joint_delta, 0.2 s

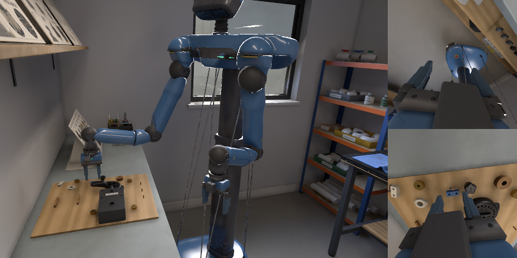R joints 20 18 84 0 -102 96, 520 -374 913, 0 0 -100, -90 43 0, 48. L joints 5 -20 131 0 -111 -5, 300 234 940, 0 0 -100, 0 -100 0, 94. Torso joints 774. Base. Camera 1028 761 1541, -71 -64 -30, -68 73 4

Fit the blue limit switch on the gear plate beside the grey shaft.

R501498494501508499500 L500501499500500500500 B500500500
